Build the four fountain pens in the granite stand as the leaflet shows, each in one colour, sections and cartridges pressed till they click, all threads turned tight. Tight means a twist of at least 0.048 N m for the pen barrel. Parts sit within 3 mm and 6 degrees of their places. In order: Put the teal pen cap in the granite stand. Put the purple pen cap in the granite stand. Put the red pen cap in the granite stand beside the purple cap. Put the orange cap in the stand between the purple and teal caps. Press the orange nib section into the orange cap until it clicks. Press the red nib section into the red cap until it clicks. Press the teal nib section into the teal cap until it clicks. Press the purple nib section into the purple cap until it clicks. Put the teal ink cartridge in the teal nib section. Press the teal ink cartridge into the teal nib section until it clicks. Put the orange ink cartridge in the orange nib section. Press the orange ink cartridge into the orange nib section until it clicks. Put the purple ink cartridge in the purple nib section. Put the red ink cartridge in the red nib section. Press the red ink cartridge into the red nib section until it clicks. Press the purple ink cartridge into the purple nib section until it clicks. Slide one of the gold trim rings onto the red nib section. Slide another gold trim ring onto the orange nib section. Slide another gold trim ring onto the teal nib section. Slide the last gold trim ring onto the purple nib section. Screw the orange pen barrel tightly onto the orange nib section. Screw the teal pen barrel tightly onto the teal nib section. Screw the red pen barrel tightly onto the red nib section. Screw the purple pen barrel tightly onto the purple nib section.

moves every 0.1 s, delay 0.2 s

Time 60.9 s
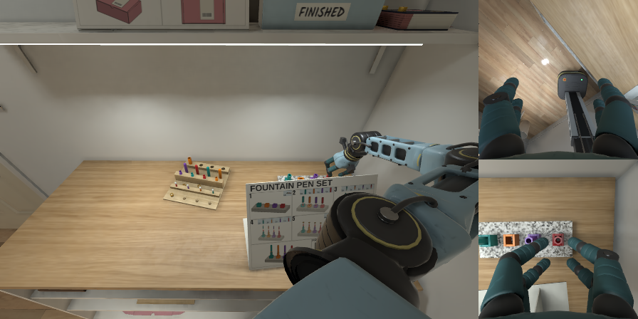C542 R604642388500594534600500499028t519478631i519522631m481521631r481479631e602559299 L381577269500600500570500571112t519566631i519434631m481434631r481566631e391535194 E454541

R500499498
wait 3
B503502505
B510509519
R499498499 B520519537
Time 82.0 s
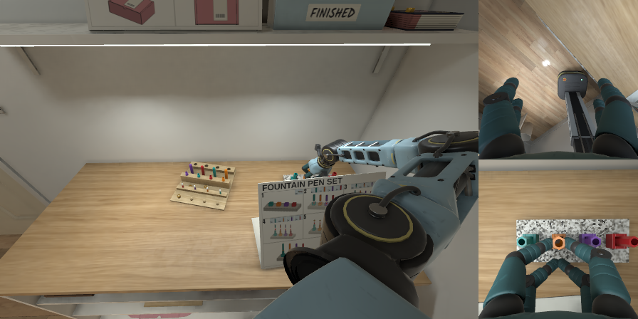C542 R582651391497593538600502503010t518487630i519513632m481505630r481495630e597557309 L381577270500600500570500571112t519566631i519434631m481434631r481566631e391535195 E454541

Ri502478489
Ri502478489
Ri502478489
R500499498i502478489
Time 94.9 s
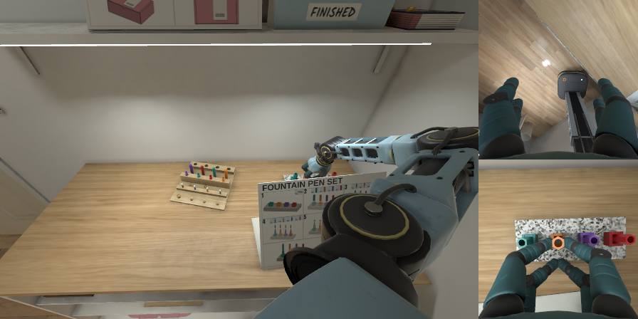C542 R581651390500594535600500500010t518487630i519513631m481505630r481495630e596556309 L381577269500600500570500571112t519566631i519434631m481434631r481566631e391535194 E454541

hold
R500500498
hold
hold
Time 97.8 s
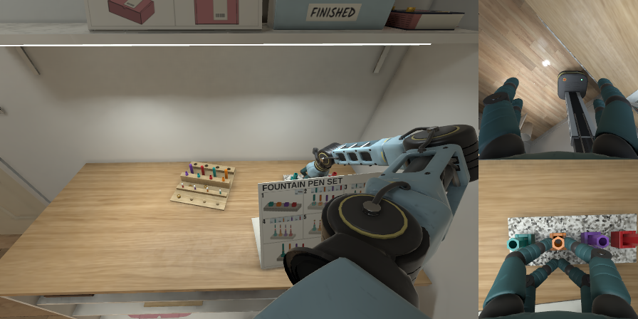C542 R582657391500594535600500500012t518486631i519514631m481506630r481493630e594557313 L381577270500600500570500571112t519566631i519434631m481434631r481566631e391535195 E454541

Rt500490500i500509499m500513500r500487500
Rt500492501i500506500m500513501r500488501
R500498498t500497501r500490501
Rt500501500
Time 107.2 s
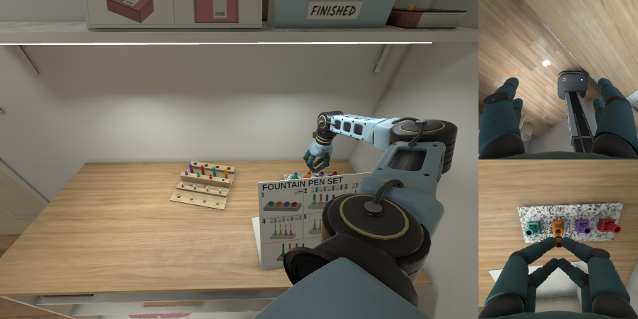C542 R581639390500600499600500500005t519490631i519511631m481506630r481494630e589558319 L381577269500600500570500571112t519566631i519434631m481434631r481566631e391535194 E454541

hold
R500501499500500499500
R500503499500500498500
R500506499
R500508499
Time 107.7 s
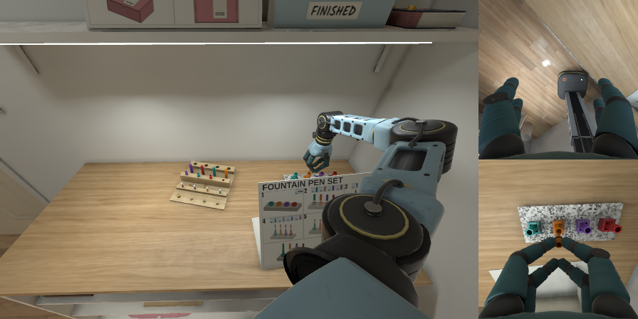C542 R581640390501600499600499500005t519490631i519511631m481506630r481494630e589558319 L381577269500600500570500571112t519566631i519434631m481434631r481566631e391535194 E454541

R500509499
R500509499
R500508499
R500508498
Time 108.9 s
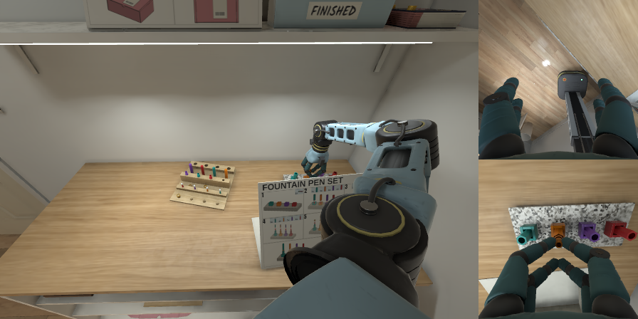C542 R581649391502600499600498500005t519490631i519511631m481506630r481494630e586560322 L381577269500600500570500571112t519566631i519434631m481434631r481566631e391535194 E454541

hold
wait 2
Rt499512495i501478489m500483491r500517491
R500500499t499519491i501469481m500474484r500526483
R500502499t500520490i500468479m500473482r500528482
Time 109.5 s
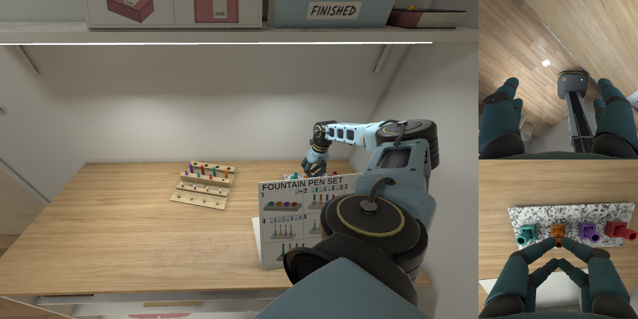C542 R581649391502600499600498500005t519490631i519511631m481506630r481494630e586560322 L381577269500600500570500571112t519566631i519434631m481434631r481566631e391535194 E454541

R500503498
R499504498
R500505498
R500507499
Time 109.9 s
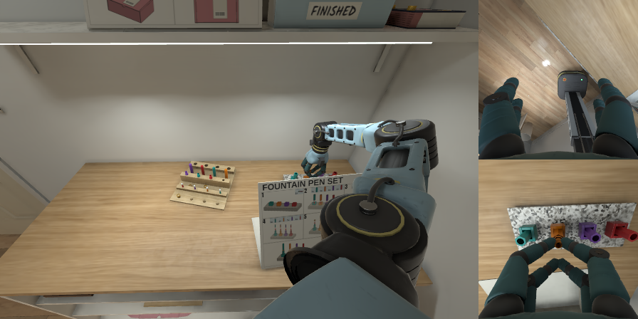C542 R581649391502600499600498500003t519490631i519510631m481505630r481495630e586560323 L381577269500600500570500571112t519566631i519434631m481434631r481566631e391535194 E454541

R500508499
R500509499
R500510499
R501510499t500521488i500470482
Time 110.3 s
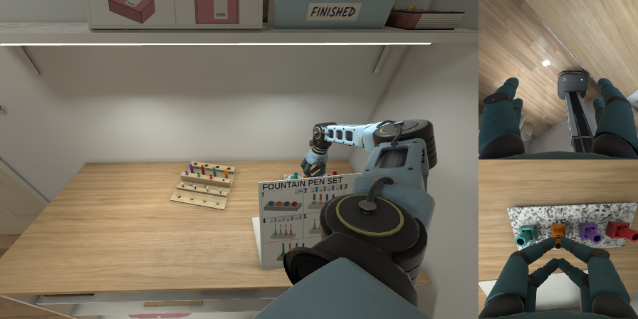C542 R581650391502600500600498500003t519491631i519510630m481505630r481495630e586560324 L381577270500600500570500571112t519566631i519434631m481434631r481566631e392535195 E454541

hold
hold
hold
hold
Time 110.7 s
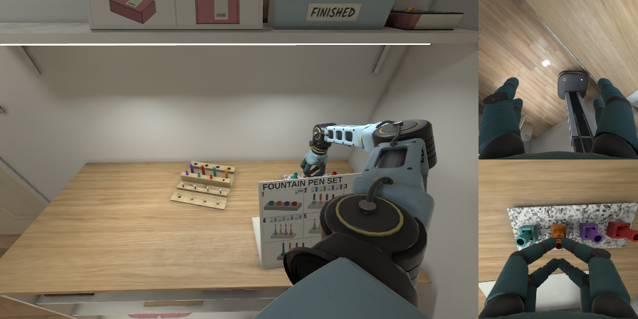C542 R582650392502600501600498500003t519492630i519511630m481505630r481495630e586560324 L381577270500600500570500571112t519566631i519434631m481434631r481566631e392535196 E454541

R501510499
R501512499
hold
hold
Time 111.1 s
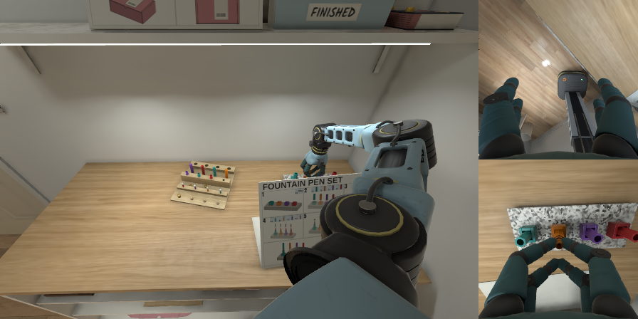C542 R582651392502600501600498500003t519492629i519511630m481505630r481495630e586561324 L381577270500600500570500571112t519566631i519434631m481434631r481566631e392535196 E454541

hold
R501507500t500515493i500476488m500479488r500521487
R501504500t500505498i500491497m500493497r500508497
R501501500t500499500i500501500m500501500r500499500
R501498499t500497500i500503500m500503500r500497500
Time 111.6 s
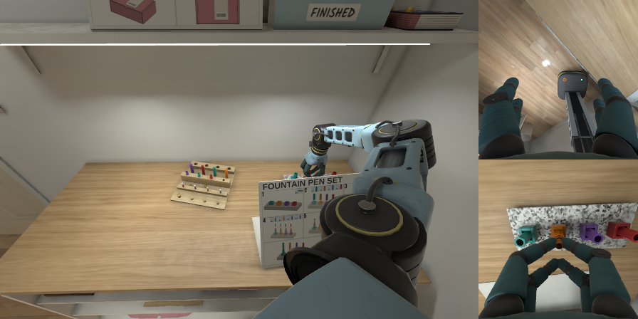C542 R582651392502600501600498500003t519492629i519511630m481505630r481495630e586561324 L381577270500600500570500571112t519566631i519434631m481434631r481566631e392535196 E454541

Rt500495500i500505500m500505500r500495500
Rt500491501i500508500m500510500r500490500
Rt500490501i500509500r500490500
Rt500495501i500503500m500508500
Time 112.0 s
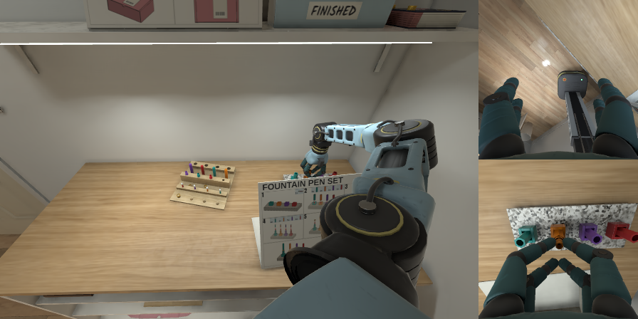C542 R581650391502600499600498500011t519488630i519515630m481509630r481491631e585560322 L381577269500600500570500571112t519566631i519434631m481434631r481566631e391535194 E454541

Ri500499501m500504501
hold
hold
R500487499
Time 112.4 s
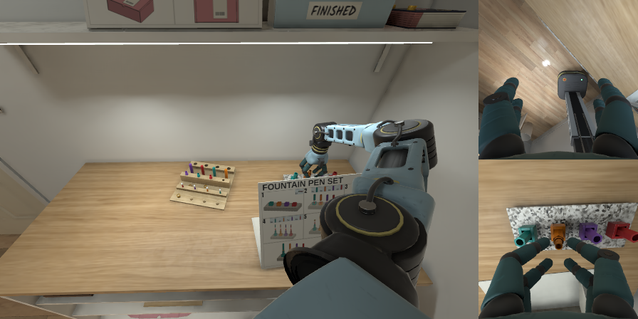C542 R581650391502600499600498500023t519481631i519520631m481518631r481483631e585560323 L381577269500600500570500571112t519566631i519434631m481434631r481566631e391535194 E454541

R497475498
R487465498
R474465498501500500500
R457476498502500500500
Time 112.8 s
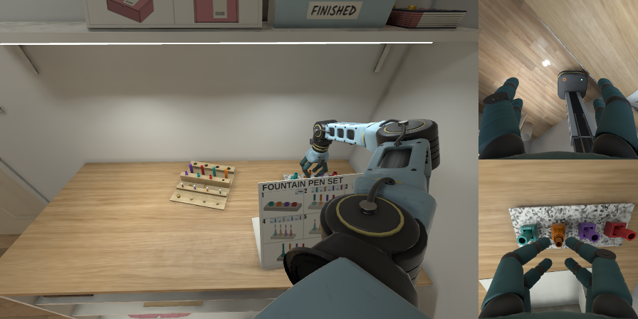C542 R581645390502600499600498500021t519481631i519518631m481518631r481482631e588558320 L381577269500600500570500571112t519566631i519434631m481434631r481566631e391535194 E454541

R443489498502500500500
R434499498502500500500
R431503498502500501500
R431505498502500501500
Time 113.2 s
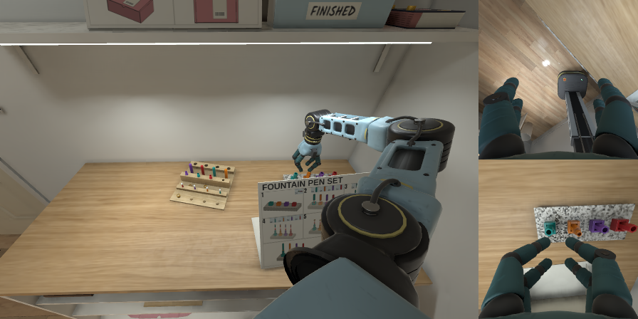C542 R565638391502600501600498500021t519481631i519518631m481518631r481482631e586558322 L381577269500600500570500571112t519566631i519434631m481434631r481566631e391535195 E454541

R431504498503500501500e476506520
R431504497503500501500e472506521
R431504497503500501500e468504523
R431505498503500501500
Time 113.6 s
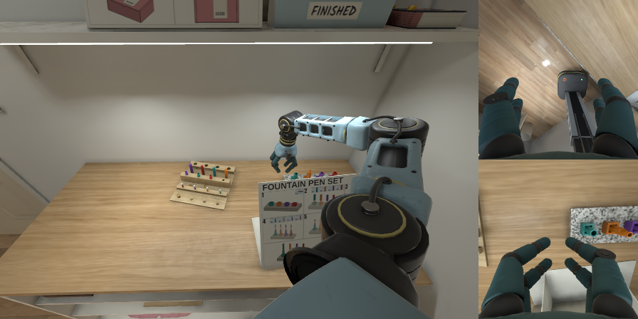C542 R541640391502600504600498500021t519481631i519518631m481518631r481482631e579561328 L381577269500600500570500571112t519566631i519434631m481434631r481566631e391535194 E454541

R431504499
R431504498503500501500
R431504497503500501500
R431504497503499501500
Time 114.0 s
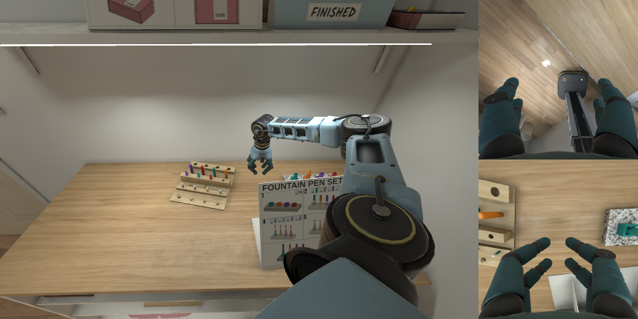C542 R517642391501600507600499500021t519481631i519518631m481518631r481482631e566563335 L381577269500600500570500571112t519566631i519434631m481434631r481566631e391535194 E454541

R431504497503499501500
R431504498503500501500
R432504498503500501500
R436508498503500501500
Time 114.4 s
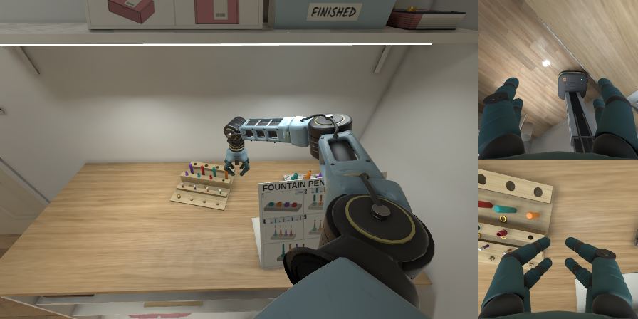C542 R493644391501600510600499500021t519481631i519518631m481518631r481482631e548566340 L382577269500600500570500571112t519566631i519434631m481434631r481566631e391535194 E454541

R444513497
R463520497
R481523498502500501500
R494518499
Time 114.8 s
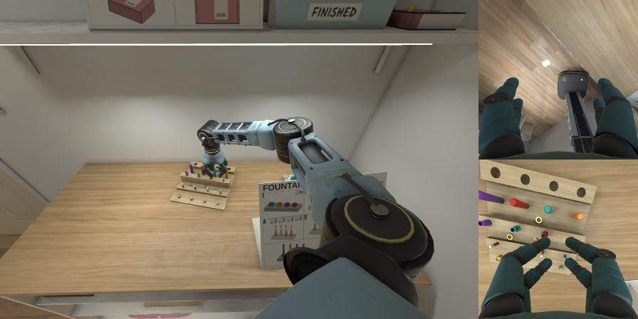C542 R472648390500599512600500500021t519481631i519518631m481518631r481482631e529570339 L382577269500600500570500571112t519566631i519434631m481434631r481566631e392535194 E454541

hold
hold
hold
hold
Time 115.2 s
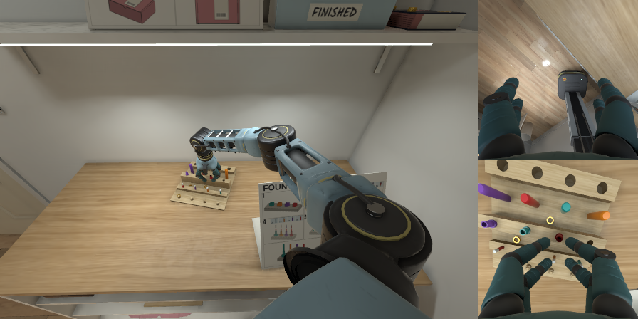C542 R469653390500599513600500500021t519481631i519518631m481518631r481482631e526573338 L382577269500600500570500571112t519566631i519434631m481434631r481566631e392535194 E454541

hold
hold
R502499499
R503499499
hold
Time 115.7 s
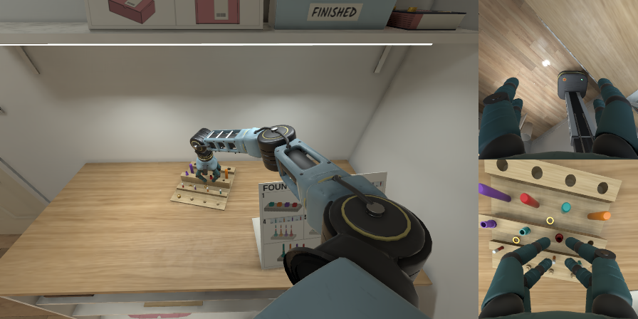C542 R469653390500599513600500500021t519481631i519518631m481518631r481482631e526573338 L382577269500600500570500571112t519566631i519434631m481434631r481566631e392535194 E454541

hold
hold
R500509498
R500517498t500504501i500494500m500494500r500504501
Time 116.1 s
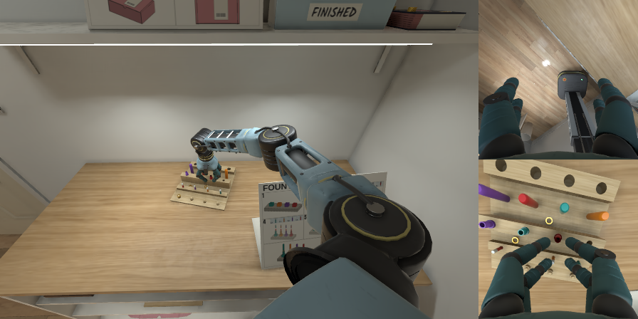C542 R469653390500599514600500500021t519481631i519518631m481518631r481482631e527573338 L382577269500600500570500571112t519566631i519434631m481434631r481566631e392535194 E454541

R500517498
Rt500505500
Rt499506500i500494500m500494500r500505500
Rt499506500i500494500m500494500r500506500
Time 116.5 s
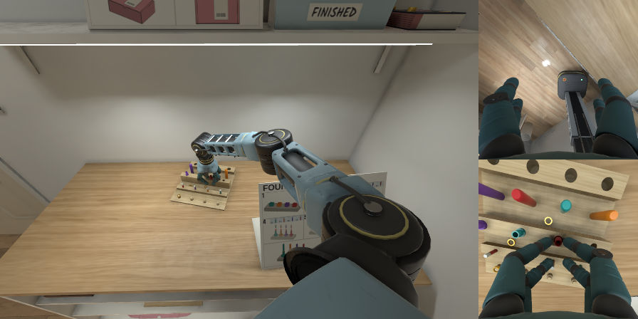C542 R469658390500599513600500500012t519485632i519513631m481513631r481485631e525575337 L382577269500600500570500571112t519566631i519434631m481434631r481566631e392535194 E454541

Rt500506500i500494500m500494500r500506500
Rt500500499i500499499m500494499r500506499
R501499499t500500499r500506500
Rt500506498i500492497m500496498r500504498
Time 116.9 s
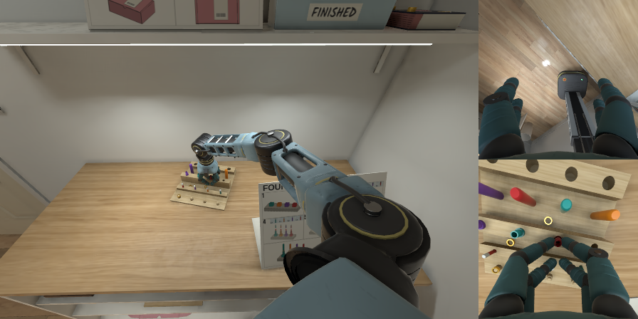C542 R469658390500599514600500500007t519488632i519511633m481507631r481491631e525575337 L382577269500600500570500571112t519566631i519434631m481434631r481566631e392535194 E454541

Rt500510497i500487495m500492496r500508496
Rt500511496i500484494m500489494r500510494
hold
Rm500490495
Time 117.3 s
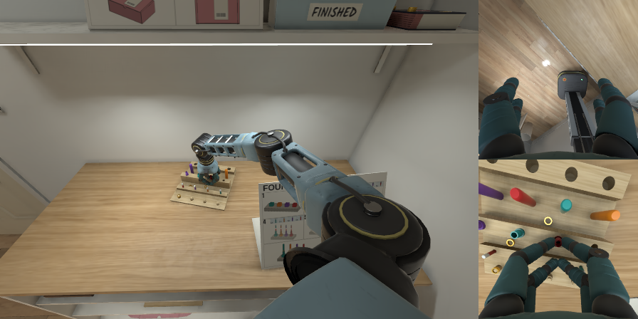C542 R469658390500599513600500500005t519490631i519511632m481505630r481493630e525575337 L382577269500600500570500571112t519566631i519434631m481434631r481566631e392535194 E454541

hold
hold
R501485499
R501471499
R501460498
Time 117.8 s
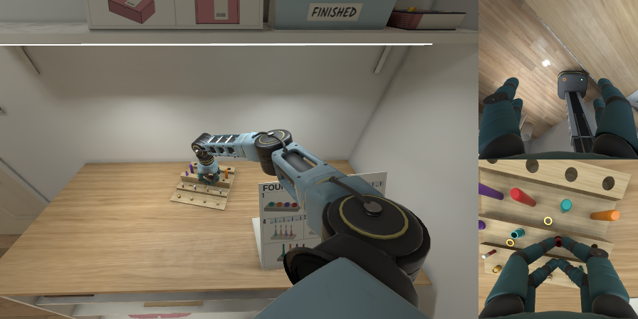C542 R469658390500599513600500500005t519490631i519511632m481505630r481493630e525575337 L382577269500600500570500571112t519566631i519434631m481434631r481566631e392535194 E454541

R501460498
R501471499
R501485499
hold
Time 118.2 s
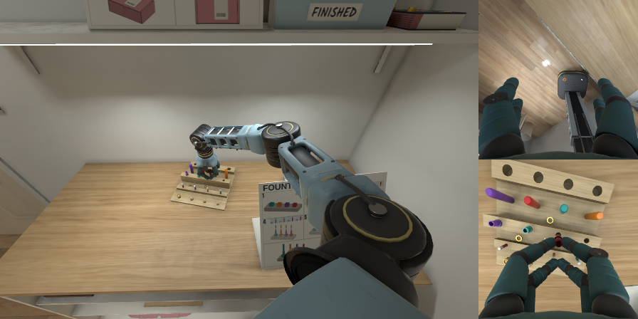C542 R469646390499599514600501500005t519490631i519511632m481505630r481493630e530569340 L382577269500600500570500571112t519566631i519434631m481434631r481566631e391535194 E454541

hold
hold
B499499500
B493493496
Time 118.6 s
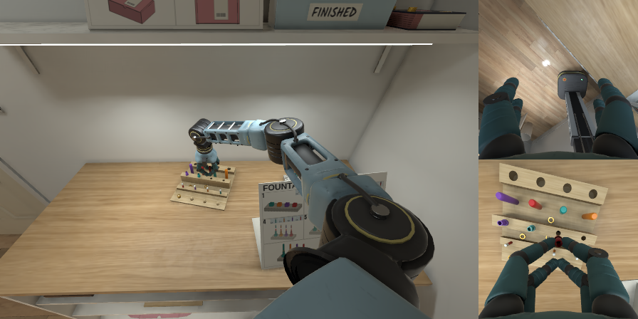C542 R469644390500599513600500500005t519490631i519511632m481505630r481493630e530568339 L382577269500600500570500571112t519566631i519434631m481434631r481566631e392535194 E454541

B483482491
B475473487
B473471486
B478477488
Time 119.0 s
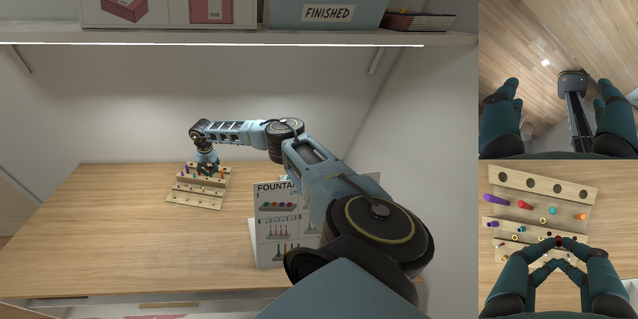C542 R471644390500599514600500500005t519490631i519511632m481505630r481493630e533568340 L383578269501600500570499571112t519566631i519434631m481434631r481566631e394535194 E454541

B488488494
hold
hold
hold
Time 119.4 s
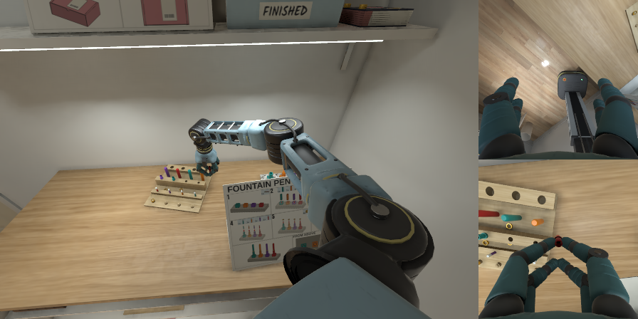C542 R467644390499599513600501500005t519490631i519511632m481505630r481493630e525569339 L380577269499600500570501571112t519566631i519434631m481434631r481566631e388535194 E454541

R504499500500500500500
hold
hold
hold
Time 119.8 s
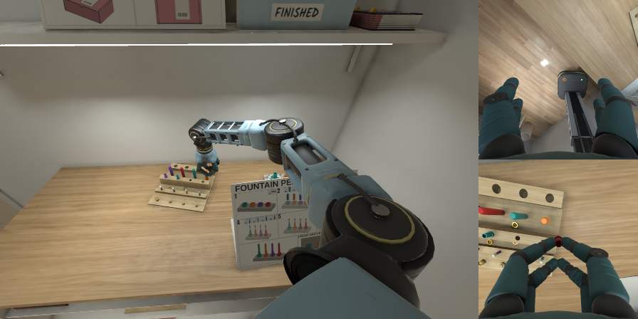C542 R469644390500599513600500500005t519490631i519511632m481505630r481493630e530568340 L382577269500600500570500571112t519566631i519434631m481434631r481566631e392535194 E454541

hold
hold
hold
hold
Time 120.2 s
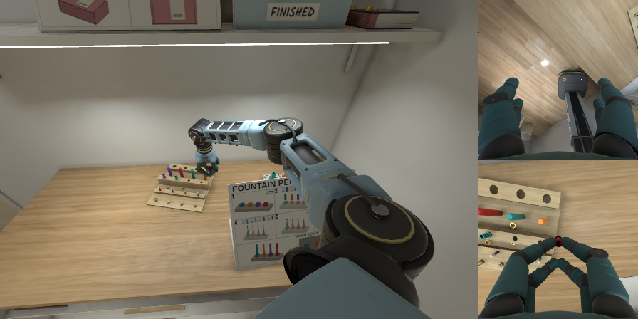C542 R469644390500599513600500500005t519490631i519511632m481505630r481493630e530569339 L382578269500600500570500571112t519566631i519434631m481434631r481566631e392535194 E454541

hold
R510490499
R520481499
R540480500
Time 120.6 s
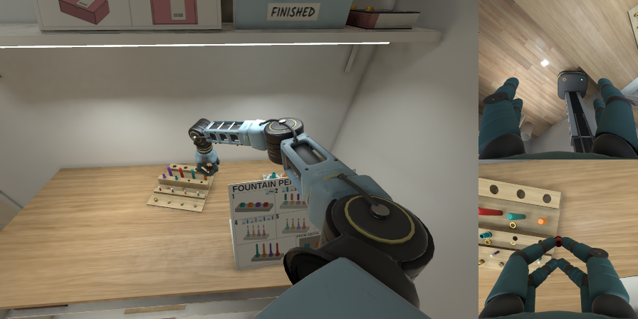C542 R470643390500599513600500500005t519490631i519511632m481505630r481493630e530568340 L382577269500600500570500571112t519566631i519434631m481434631r481566631e391535194 E454541

R559486501
R572492501
R576494502
R576494502t500508497i500484493
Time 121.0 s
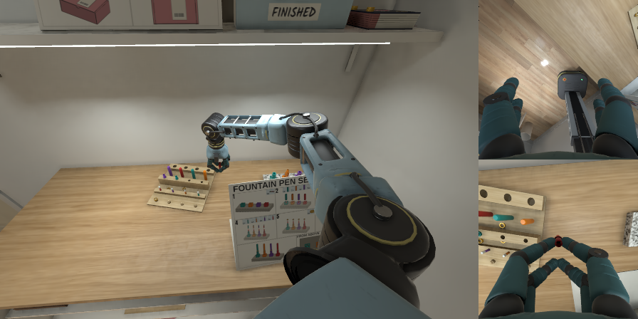C542 R487638391499599514600500500005t519490631i519511632m481505630r481493630e548564340 L382577269500600500570500571112t519566631i519434631m481434631r481566631e392535194 E454541

R576494502
R576494501
R576494501
R575494501
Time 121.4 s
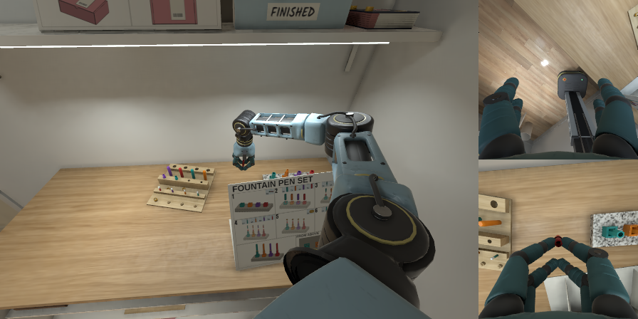C542 R513636392499599514600501500005t519490631i519511632m481505630r481493630e568562334 L382577269500600500570500571112t519566631i519434631m481434631r481566631e391535194 E454541

R575494501
R575494501
R575494501
R575494501
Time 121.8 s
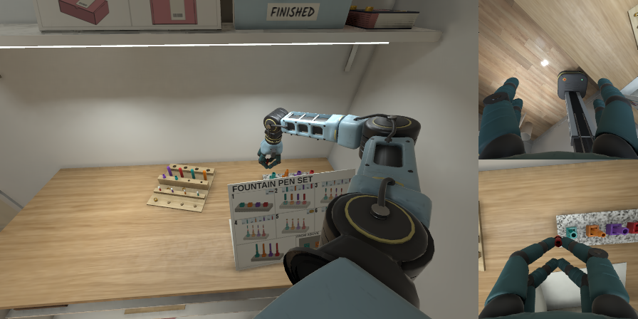C542 R542634393499599514600501500005t519490631i519511632m481505630r481493630e583559325 L381577269500600500570500571112t519566631i519434631m481434631r481566631e391535194 E454541

R574494501
R574493502e518498481
R573495502e515500483
R566502501e510501489
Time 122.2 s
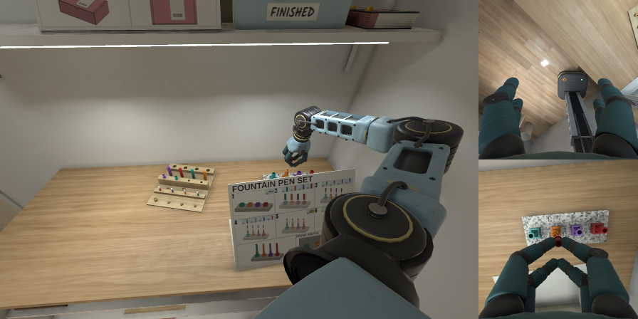C542 R565632394499599513600501500005t519490631i519511632m481505630r481493630e591557317 L381577269500600500570500571112t519566631i519434631m481434631r481566631e391535194 E454541

R556511500e505501495
R537520500e499502503
R520525499e494503506
R507519499e495502506
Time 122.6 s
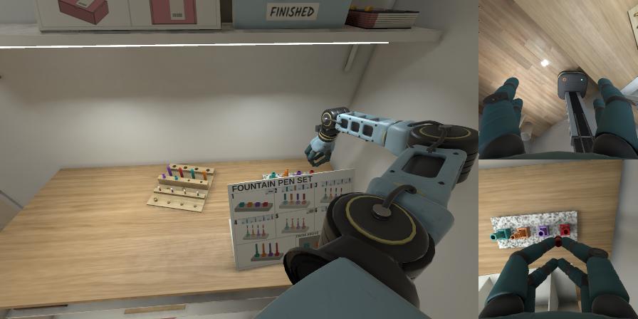C542 R586637394499599513600501500005t519490631i519511632m481505630r481493630e593558314 L381577269500600500570500571112t519566631i519434631m481434631r481566631e391535194 E454541

Re497501503
hold
hold
hold
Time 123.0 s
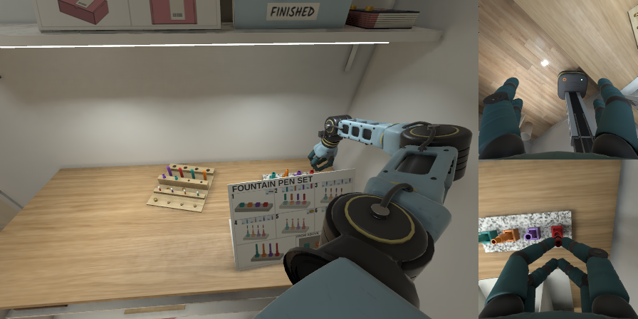C542 R587641394500599513600500500005t519490631i519511632m481505630r481493630e592558315 L381577269500600500570500571112t519566631i519434631m481434631r481566631e391535194 E454541

hold
hold
R499499499
R498499499
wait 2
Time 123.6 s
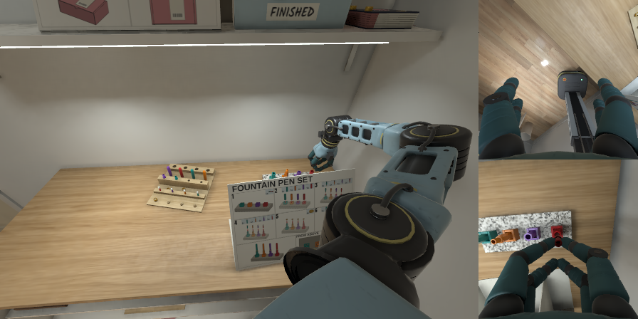C542 R587641394500599513600500500005t519490631i519511632m481505630r481493630e592558315 L381577269500600500570500571112t519566631i519434631m481434631r481566631e391535194 E454541

hold
R499501498501500499500
R499503498501500498500
R499506498501500498500
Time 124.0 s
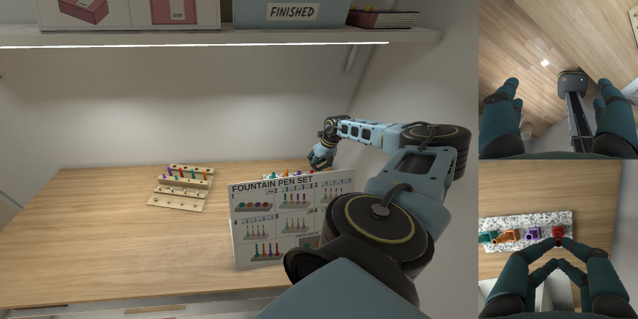C542 R586641394500599514600500500005t519490631i519511632m481505630r481493630e592558315 L381577269500600500570500571112t519566631i519434631m481434631r481566631e391535194 E454541

R499508498
R500509498
R500509499
R500508499
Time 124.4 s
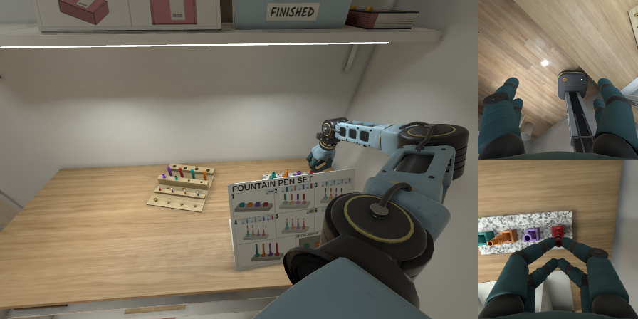C542 R586644394502599514600498500005t519490631i519511632m481505630r481493630e592558316 L381577269500600500570500571112t519566631i519434631m481434631r481566631e391535194 E454541

R500507499
R500507499
R500508498
R500509498
